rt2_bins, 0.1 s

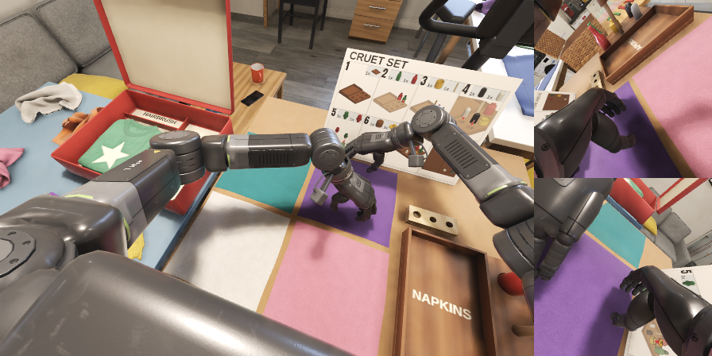R 567 -87 33, -1 0 -100, 4 100 0, 49, tips 15 15 124, 21 79 125, 4 79 125, -13 80 121, -27 82 109. L 401 -79 36, -1 0 -100, 4 100 0, 50, tips 15 -14 124, 21 -79 125, 4 -79 125, -12 -80 122, -27 -82 109. Base. Head 20 54. Camera 82 24 608, 51 20 -84, 34 -94 -2

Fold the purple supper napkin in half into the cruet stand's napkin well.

0 128 128 125 128 128 128 125 128 128 128 128 128 128 128 128 128 128 128 128 128 128 128 128 128 125 127 128 126 122 128 128 128 128 128 128 128 128 128 128 128 128 128 128 128 128 128 128 128 128
